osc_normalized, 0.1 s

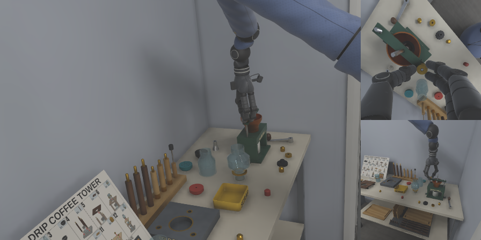R 421 -850 986, -1 1 -100, -30 95 1, 20, tips 0 -22 176, 15 20 178, -15 21 178. Base. Camera 506 687 1620, 11 -92 -37, -99 -6 -13

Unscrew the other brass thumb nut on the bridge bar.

[-0.002, 0.002, 0.000, -0.002, 0.002, -0.166, 0.79, 0.000, -0.010, 0.001, 0.000, 0.007, -0.005, 0.000, -0.007, 0.000, 0.000, 0.000, 0.000]
